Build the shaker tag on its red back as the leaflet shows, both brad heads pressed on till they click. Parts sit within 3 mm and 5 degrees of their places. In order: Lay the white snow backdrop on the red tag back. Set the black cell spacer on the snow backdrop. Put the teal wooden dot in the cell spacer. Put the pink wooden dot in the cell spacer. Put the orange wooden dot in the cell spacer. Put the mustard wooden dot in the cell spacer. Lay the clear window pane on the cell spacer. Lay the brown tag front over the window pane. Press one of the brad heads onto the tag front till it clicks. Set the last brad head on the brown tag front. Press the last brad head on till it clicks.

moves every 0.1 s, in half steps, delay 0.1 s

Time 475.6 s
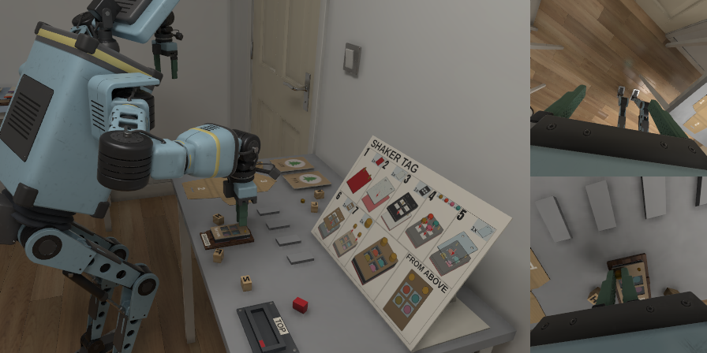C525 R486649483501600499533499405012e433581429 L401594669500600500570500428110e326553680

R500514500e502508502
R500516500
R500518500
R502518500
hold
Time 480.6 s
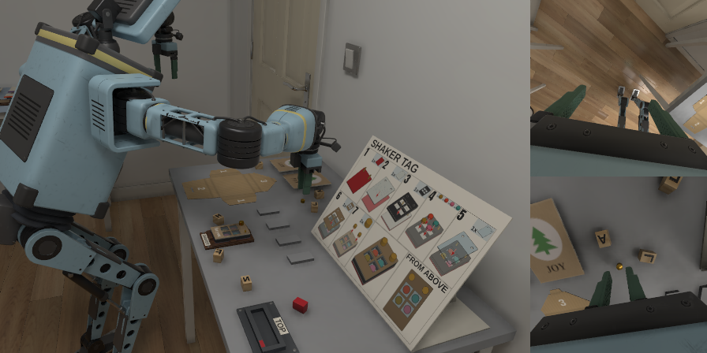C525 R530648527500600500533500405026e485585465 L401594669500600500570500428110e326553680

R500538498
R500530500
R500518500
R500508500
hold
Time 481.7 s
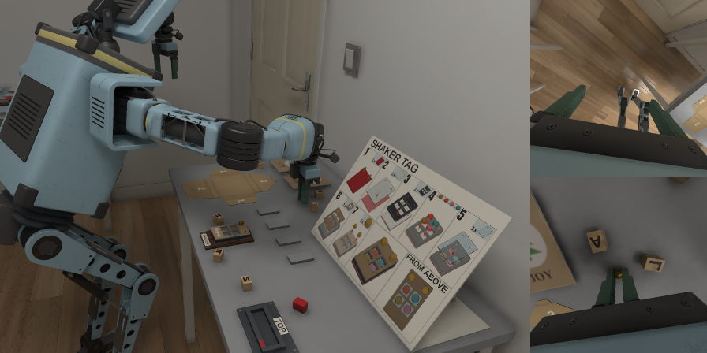C525 R530656526500600500533500405013e485586466 L401594669500600500570500428110e326553680

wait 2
R500492500
R500478500
R495462495
R489444486
R477444470
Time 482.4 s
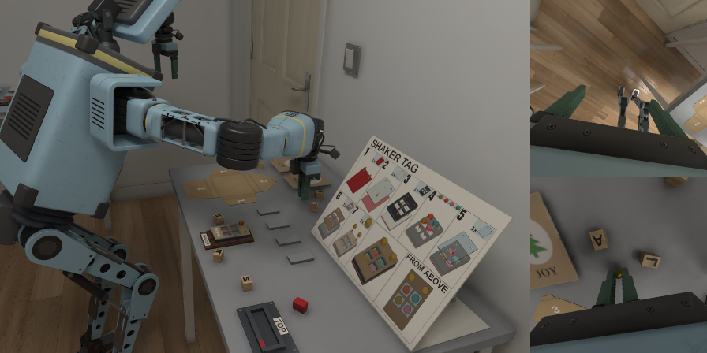C525 R530651526500600500533500405012e485586465 L401594669500600500570500428110e326553680

R462460451
R451476435
R440490425
R435498418498500500500e425500429 Le500500500
R435498418e420506434
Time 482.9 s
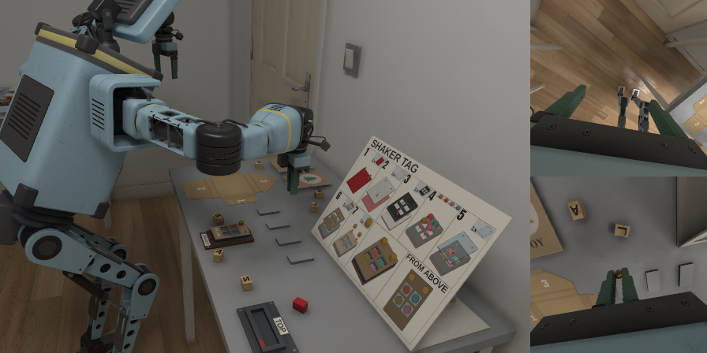C525 R519642512500600500532500405012e473583450 L401594669500600500570500428110e326553680

R435498418e412502438
R434500416e408498445
R435500418e400498448
R435498418498500500500e401498459
R442500425e402498464
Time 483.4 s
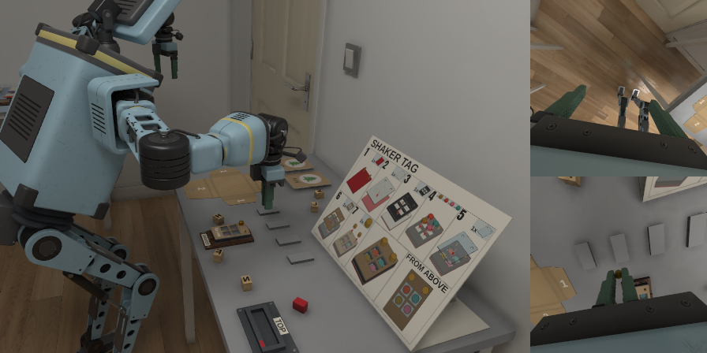C525 R500641490500600500533500405012e448583434 L401594669500600500570500428110e326553680

R451506437e417496477
R466510456e442498486
R480514476e468502495
R494512491
hold
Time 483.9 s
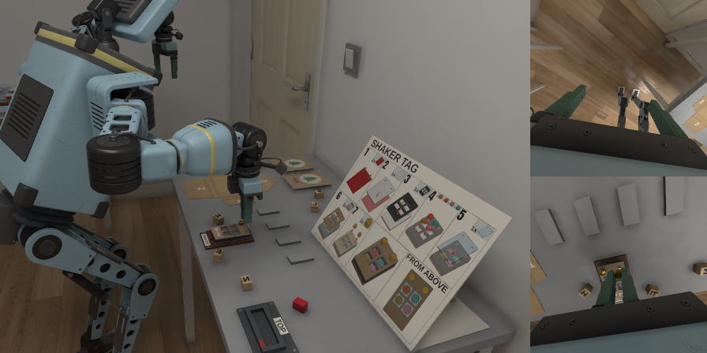C525 R489643475500600499533499405012e428583428 L401594669500600500570500428110e326553680

R500500500
hold
hold
R500510500
R500518500
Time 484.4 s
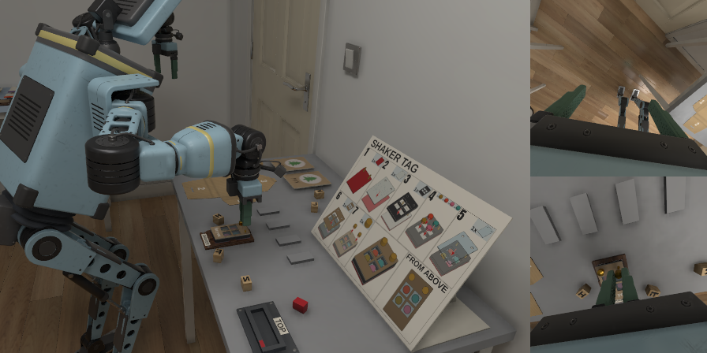C525 R488644475500600499533499405012e428583428 L401594669500600500570500428110e326553680

R500518500
R500514500
R500512500
R500510500
R500510500
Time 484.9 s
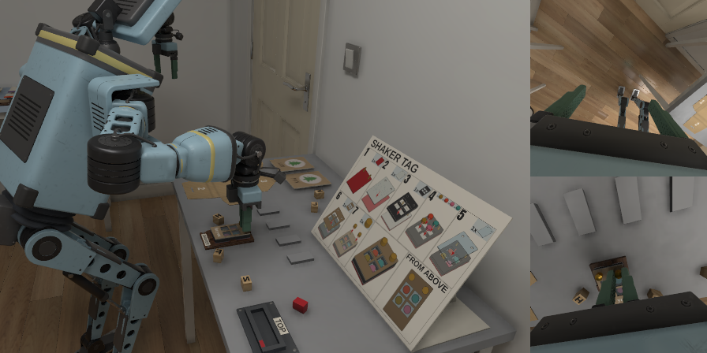C525 R488648475500600499533499405012e428583428 L401594669500600500570500428110e326553680

R500510500
R500508500
R500510500
R500514500
R500518500e502508500
hold
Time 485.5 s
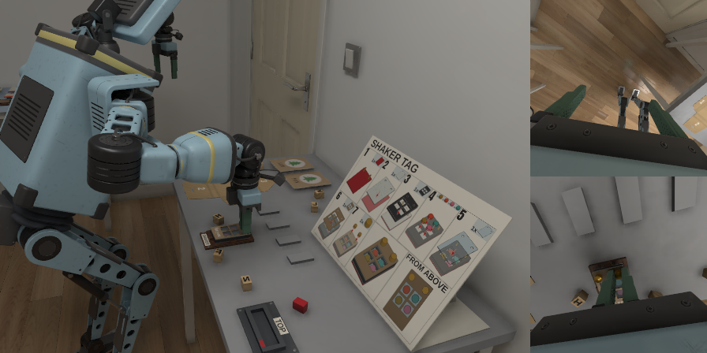C525 R488649475501600499533499405012e429582428 L401594669500600500570500428110e326553680

R500520500
R500518498
R500514498
R500508498
R500500498
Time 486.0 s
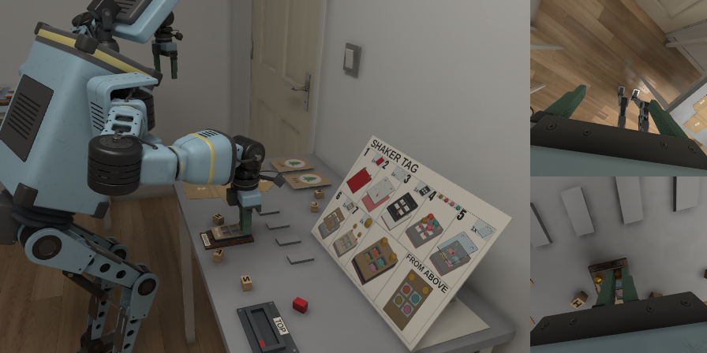C525 R488650475501600499533499405012e429583428 L401594669500600500570500428110e326553680

R500496498
R500494500
hold
hold
R500502500
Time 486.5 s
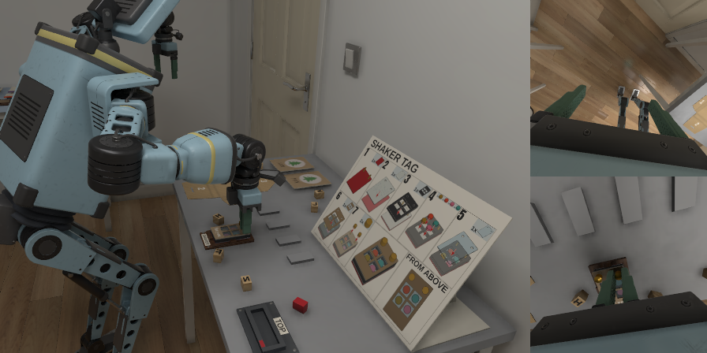C525 R488649475500600499533499405012e429583428 L401594669500600500570500428110e326553680

R500506500
hold
hold
hold
R500500500500500500510
R500500500500500500507
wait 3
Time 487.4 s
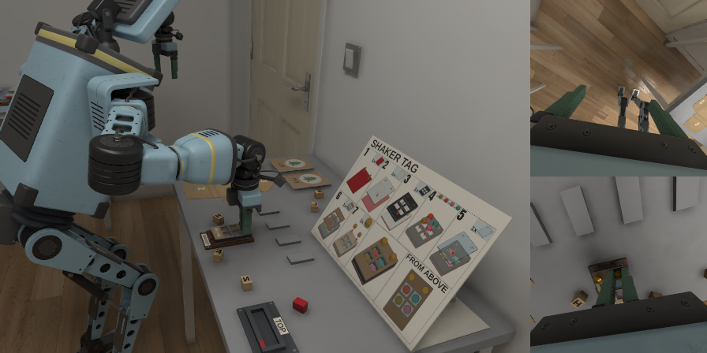C525 R488650475500600499533499405012e429583428 L401594669500600500570500428110e326553680

hold
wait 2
R500496500
R500490500
R500484500
R500484500
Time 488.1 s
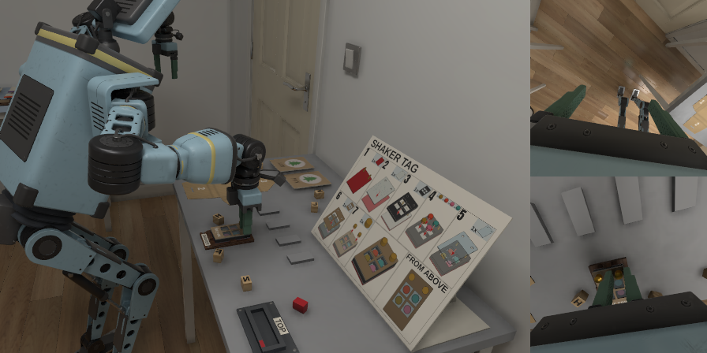C525 R488649475500600499533499405019e429583428 L401594669500600500570500428110e326553680

R500488500
R500494500
hold
hold
R500500500500500500481
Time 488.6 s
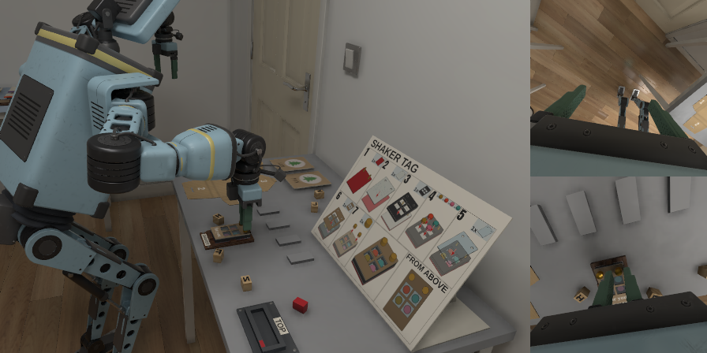C525 R488646475500600499533499405019e428582428 L401594669500600500570500428110e326553680

hold
hold
hold
R500502500
R500506500e500508500
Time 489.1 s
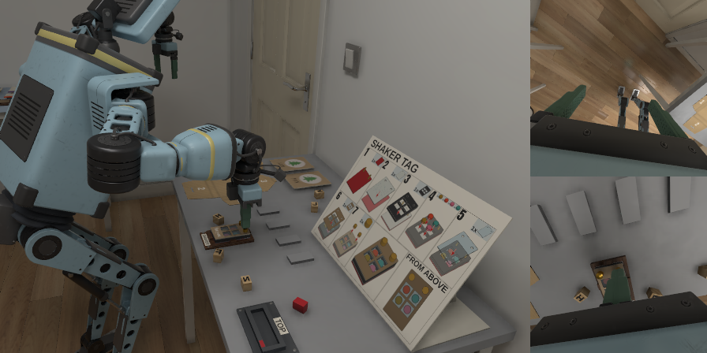C525 R488646475500600499533499405000e428582428 L401594669500600500570500428110e326553680

R500510500
R500512500
R500514500
R500520500
R500526500
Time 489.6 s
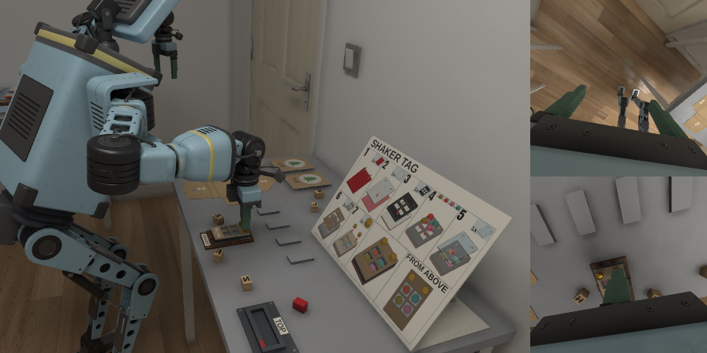C525 R488647475501600499533499405000e428583428 L401594669500600500570500428110e326553680

R500528500
R500530500
hold
R500526500
R500518500
R500510500
R500502500
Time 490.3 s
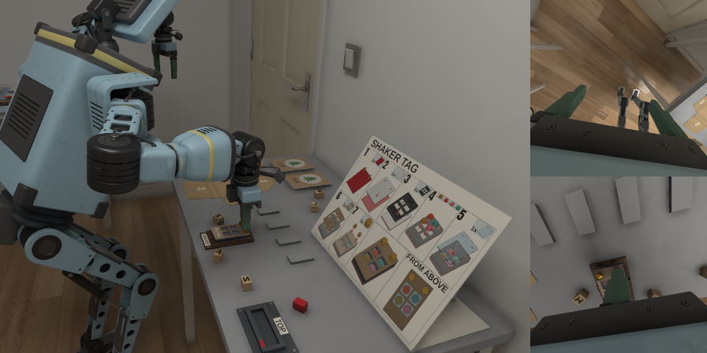C525 R488647475501600499533498405000e429583428 L401594669500600500570500428110e326553680

R500494500e498506500
R500494500
hold
hold
hold
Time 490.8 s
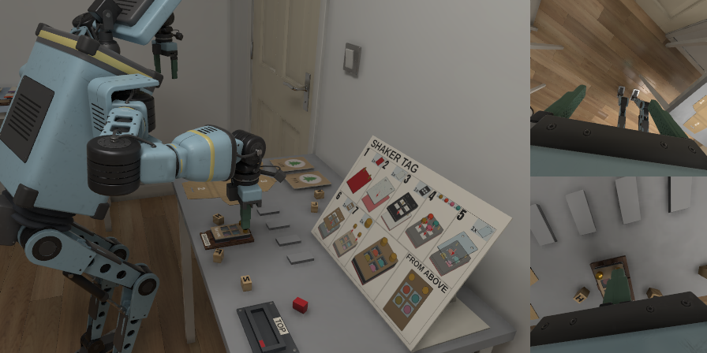C525 R488647475500600499533499405000e428583428 L401594669500600500570500428110e326553680

R500500500500500500523
hold
hold
hold
hold
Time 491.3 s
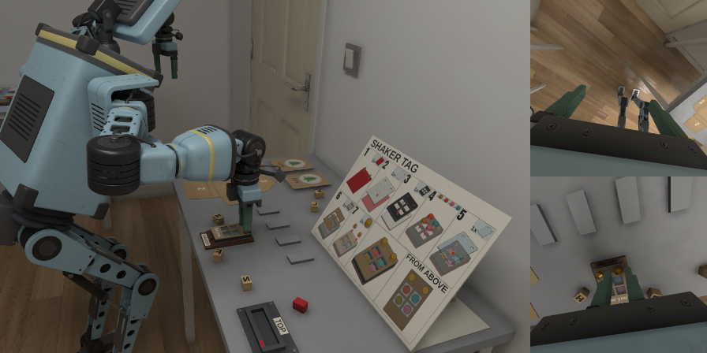C525 R488647475500600499533499405023e428583428 L401594669500600500570500428110e326553680

R500504500
R500508500
R500512500
R500512500
R502508500
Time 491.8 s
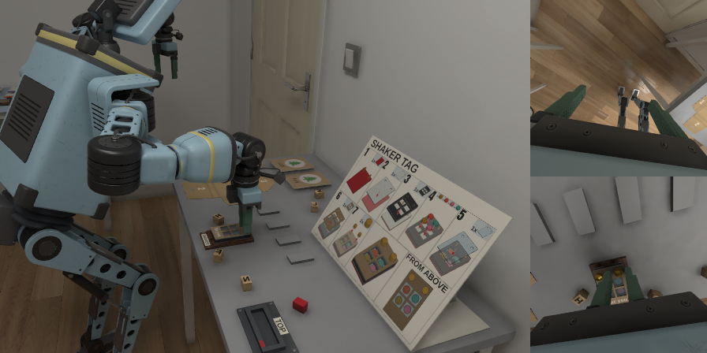C525 R488648475500600499533499405023e428583428 L401594669500600500570500428110e326553680

hold
R500500500
hold
R500500500500500500477
hold
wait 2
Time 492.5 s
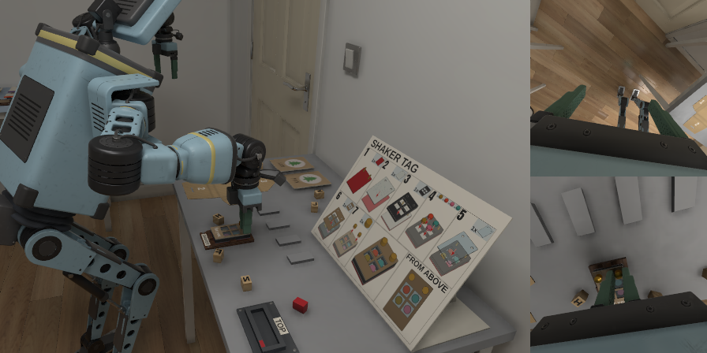C525 R488649475500600499533499405013e429583428 L401594669500600500570500428110e326553680

hold
R498498500
R498496500
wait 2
R502502500
R502504500
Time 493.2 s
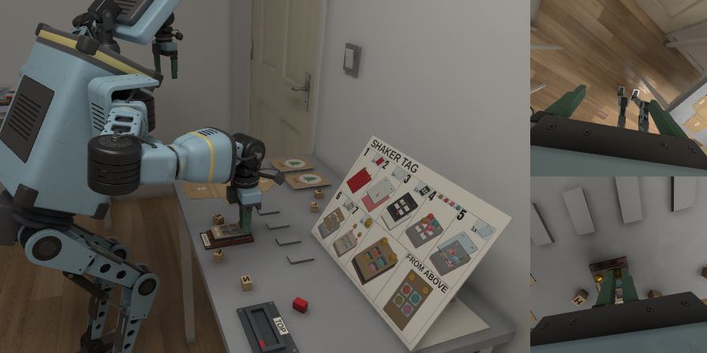C525 R488649475500600499533499405012e428583428 L401594669500600500570500428110e326553680

hold
hold
R500502500500500500518
hold
hold
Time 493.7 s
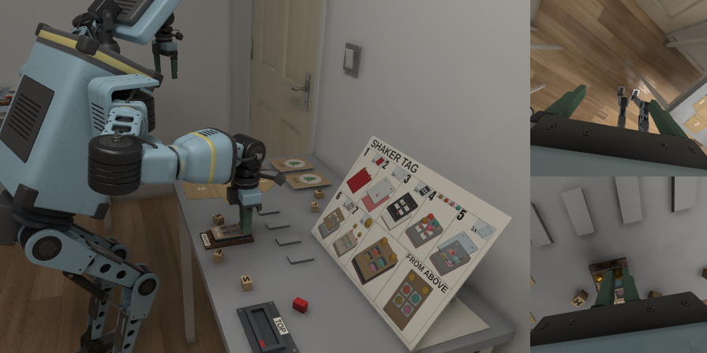C525 R488649475500600499533499406022e429583428 L401594669500600500570500428110e326553680

hold
R498496500
R500486500
R500470500
R498448498e491500498
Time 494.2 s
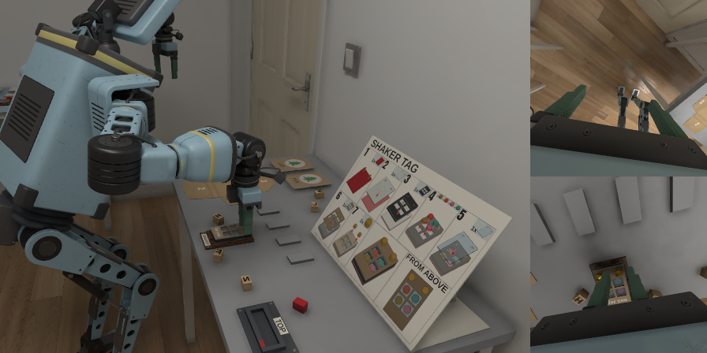C525 R488647475500600499533499405030e428583428 L401594669500600500570500428110e326553680

R493428497e487500497
R487422495e485496497
R478422493e481490498
R475430491e481494498
R475440491
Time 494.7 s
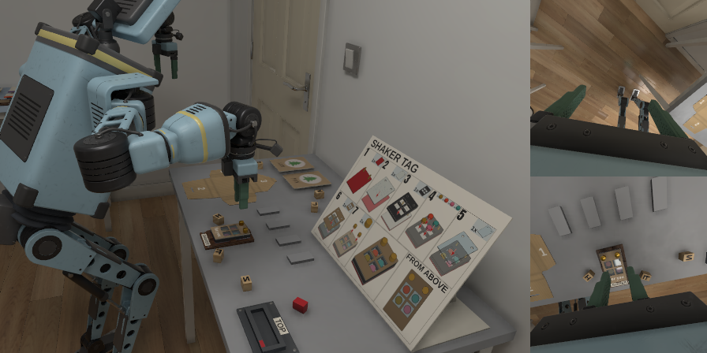C525 R485627474500600499533499405030e425581428 L401594669500600500570500428110e326553680

R482458492
R487476495e488482501
R493488497e492486500
Re498494500
hold
